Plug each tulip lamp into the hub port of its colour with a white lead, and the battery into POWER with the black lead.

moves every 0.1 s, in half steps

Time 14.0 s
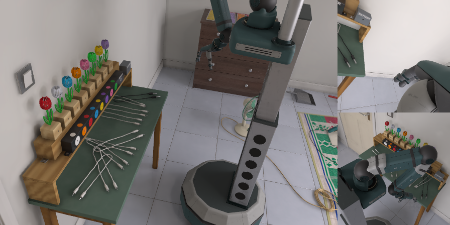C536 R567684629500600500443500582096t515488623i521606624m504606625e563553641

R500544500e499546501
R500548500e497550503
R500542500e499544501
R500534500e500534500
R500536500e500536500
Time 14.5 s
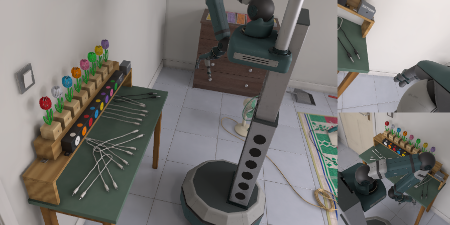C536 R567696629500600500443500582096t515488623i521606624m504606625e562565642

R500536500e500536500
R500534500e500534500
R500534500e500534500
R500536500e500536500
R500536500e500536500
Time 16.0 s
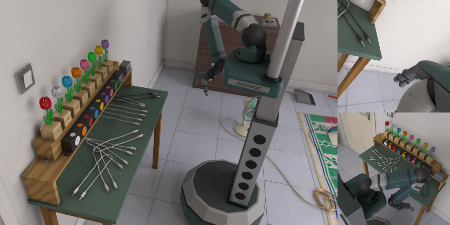C536 R567727629500600500443500582096t515488623i521606624m504606625e562596642

R500538500e500538500
R500538500e500536500
R500536500e501536499
R500532500e503530497
R500524500e503522497
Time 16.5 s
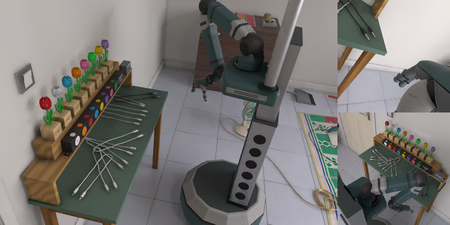C536 R567737629500600500443500582096t515488623i521606624m504606625e563606642

R501514499
hold
hold
hold
hold
B500500503
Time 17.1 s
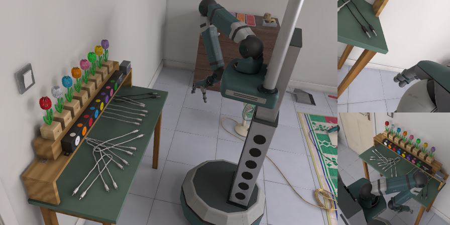C536 R567738628500600500443500582096t515488623i521606624m504606625e563608641

B500500511
B500500523
B500500533
B500500542
B500500551
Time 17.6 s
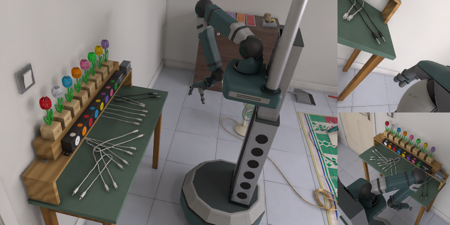C536 R562738623500600500436500576096t515488623i521606624m504606625e556608635

R499500499 B500500559
B500500565
B500500570
B500500575
B500500577
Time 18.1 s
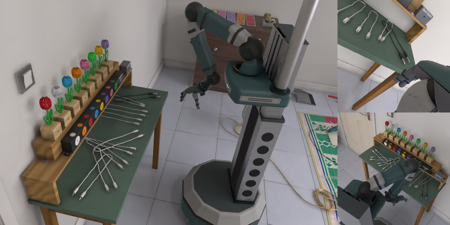C536 R550738605500600500418500558096t515488623i521606624m504606625e541608616

B500500579
B500500579
B500500578
B500500575
B500500571
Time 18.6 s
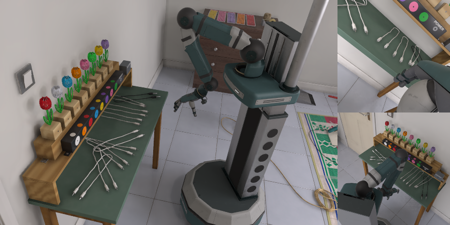C536 R543738582500600500405500531096t515488623i521606624m504606625e531608590

B500500565
B500500559
B500500551
B500500542
B500500532
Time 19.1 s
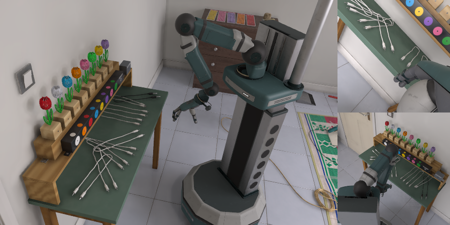C536 R542738565500600500401500510096t515488623i521606624m504606625e529608570

B500500523
R499500501 B500500513
B503500504
B513500498
B527500496
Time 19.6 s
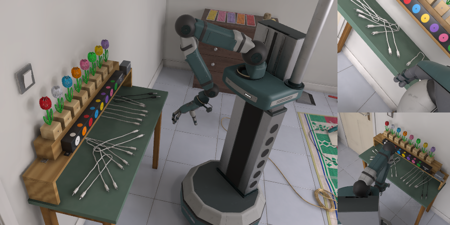C536 R540738560500600500400500506096t515488623i521606624m504606625e527608565

B541500495
B551500495
B557500494
B557500494
B553500494
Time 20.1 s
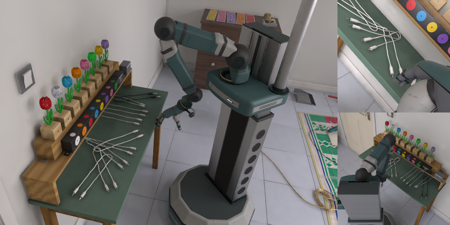C536 R516738548500600500400500508096t515488623i521606624m504606625e504608552

R501500501 B545500495
B534500496
B519500498
hold
hold
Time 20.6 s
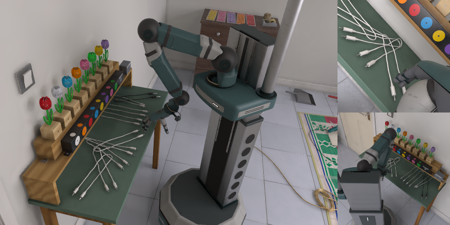C536 R503738541501600500400501509096t515488623i521606624m504606625e490608546

hold
hold
hold
hold
hold
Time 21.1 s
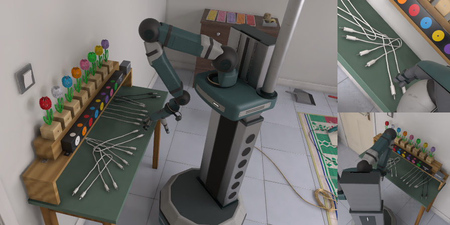C536 R503738541500600500400500509096t515488623i521606624m504606625e490608546

Ri499500500m500495500
Ri497500500m500471496
Ri495500500m501447477
Ri495500500m502448460
Rm502469456
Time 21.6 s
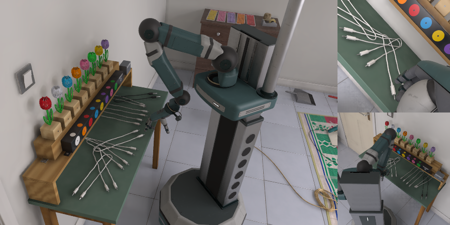C536 R503738541500600500400500509077t515488623i517605624m505555604e490608546

Rm501489471
hold
Rm500499496
hold
R497498497499500501500t500508502i500486502
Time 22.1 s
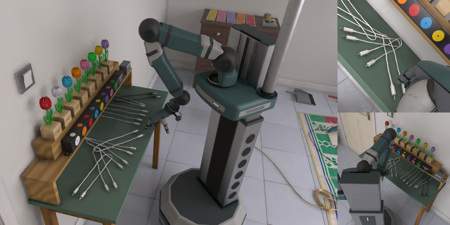C536 R503738541500600500400500509071t515488623i515605624m506543574e490608546

R493496490496502504500t500512501i500483498
R484492477491504508500t500512501i500485496
R471486456484506518500t500510498i500487485
R460480439475508523500t500510493i501488485
R455476430468510524500t500512486i501490489
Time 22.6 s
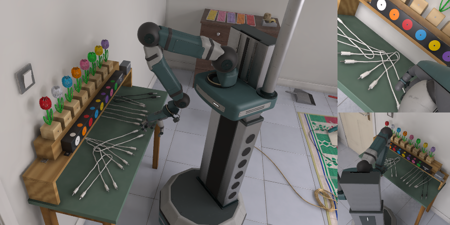C536 R495734530486598485402489515038t516507621i516577610m506543574e490609537

R451474425463510525500t500511485i501492496
R450476424459510526500t501511488i501497499
R450476424458508522500t500507496
R452478430458508519500t500508499i501491497m500500498
R459480440462506515500t501504499i500498500m500501500
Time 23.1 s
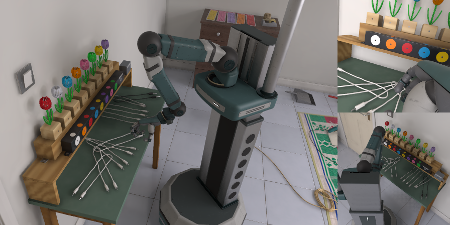C536 R481727509466581452407478530019t516522608i517568607m506543573e491612521

R472486458473504511500t501502499m500500501
R484492474483502508500t501506497i501495498m500500499
Rt500498499i500501500m500499500
Rt500499500
R500500500m500500501
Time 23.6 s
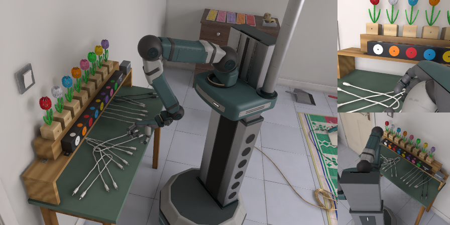C536 R478726504462574444409478534018t517523606i517570607m506543574e492614517

hold
R499502499t500499500i500501500
R496512490503496497500
R490524477506492495500
R477536454509486492500
R464540433512482486500
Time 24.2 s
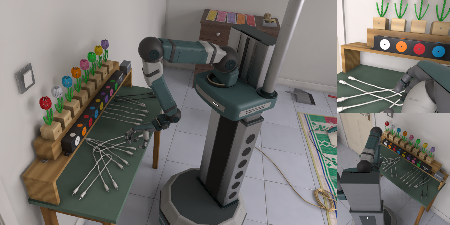C536 R476731498468577445406480527020t517522606i517571607m506543574e493615513

R452532417513478485500
R445524407515478487500
R441516405513478488500
R436510406515480489500
R432510410515482489500
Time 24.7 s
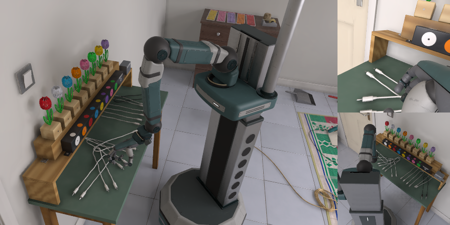C536 R461738474488587452401489506020t517522606i517571607m506543574e499609502

R426514419513486491500
R418520431510490491500
R409526445510494491500
R403534464509498492500
R402540481506502495500
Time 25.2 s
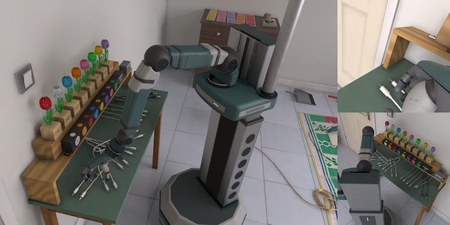C536 R438744456499592460400498496020t517522606i517571607m506543574e498617498

R405542497506504497500
R419538509504504499500
R443528511501506499500
R467518511
R484508509
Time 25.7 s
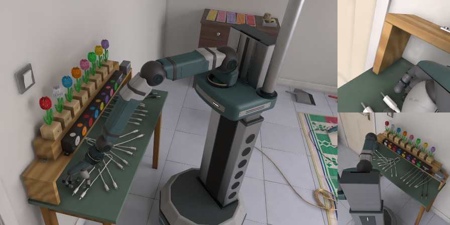C536 R420753456501593463400501500020t517522606i517571607m506543574e495634501

hold
hold
hold
hold
hold
R500500503
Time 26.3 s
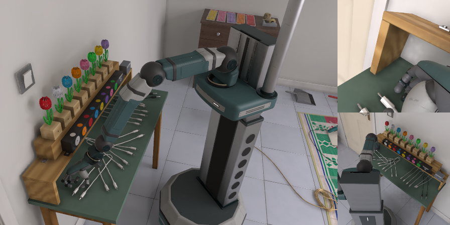C536 R419753456500593463400500500020t517522606i517571607m506543574e495634502

hold
hold
R499506501500500500500t500502500i500498500
R497510503t500505500i500495500
R496516504
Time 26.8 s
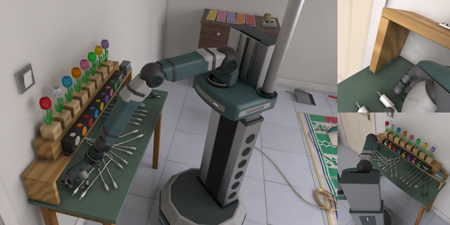C536 R419755457500593463400500500015t517525606i517568607m506543574e495636502

R496518501i500496500
R499522501t500502500i500495500
R500522500
R500512500t501502500i501495500
Rt501503500i501495500
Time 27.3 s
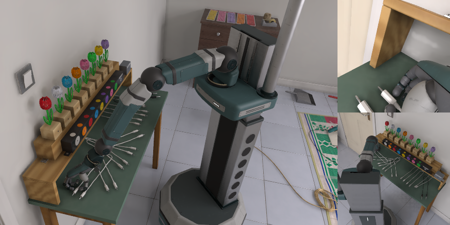C536 R419758457500593463400500500009t518529606i518562607m506543574e495641502

Rt500503501
Rt500504501i500495501
Ri500496501
Rt499504500i500495500
Rt500500499i500499499
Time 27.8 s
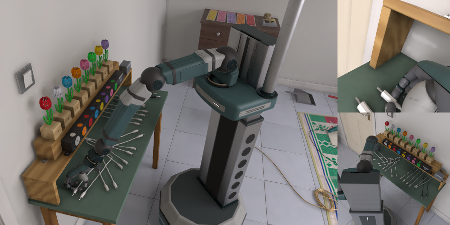C536 R418758457500593463400500500002t518532607i518556608m506543574e495641502

Rt500502499i501498498m500500498
R501504501t500503498i501496497m500500497
R504492502497504497500t500506498i501494497m500500497
R510474505495508494500t500506497i501493496m500500497
R522448512487522485500t500504499i501494498m500500497
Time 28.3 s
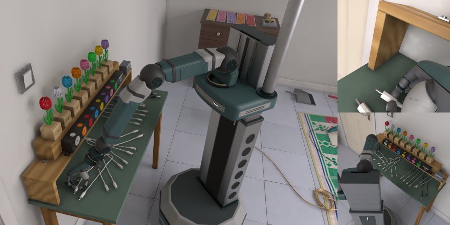C536 R420755458501592460400504506000t518534605i519556607m506543570e495637502

R534432523477540475500t500502500i500496499m500500497
R540432532472552469500m500500497
R539438537471558465500t501503498i501495497m500500497
R535444544471562465500t501505497i501494496m500500497
R526450549473566465500i501493496m500500497
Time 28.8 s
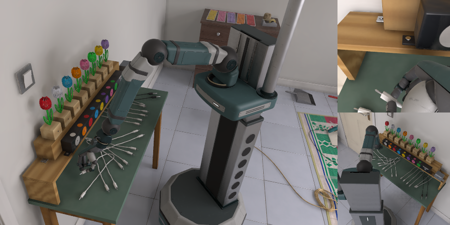C536 R430737467499578437421538548000t518534606i519556608m506544565e496613505

R520454552475568466500t501506497
R516456553476570468500t501507497i502492496m500501498
R512454554477570469500
R507454553482570471500t501508496i502491495m500501499
R499454547483568472500
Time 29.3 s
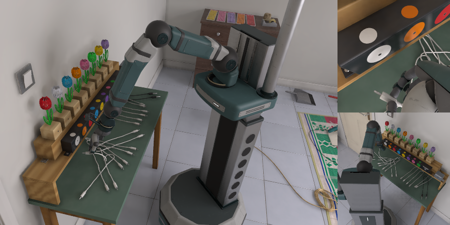C536 R432724481474567430478566572000t517535606i520555608m506545563e499598512

R490456539487562477500
R486464526491544484500
R484474515496528490500
R490488507497514494500t502505498i500494497
Rt501503499i499496498
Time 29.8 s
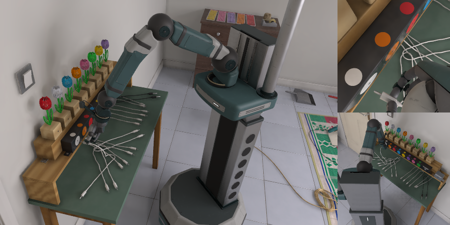C536 R429717486461566436508571569000t517535606i520555608m506545563e500592515

hold
hold
hold
R496496501499508499500
R493494504497516494500
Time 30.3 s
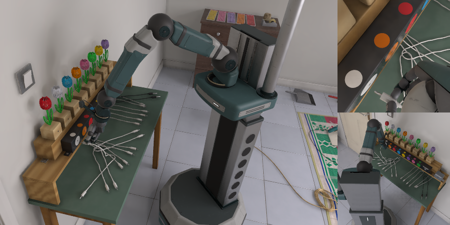C536 R428717486459566437512572569001t518534606i519555608m506545563e500592515

R488494505497514494500
R488498505499510499500
R487500504
R489500502500502500500
R491500502
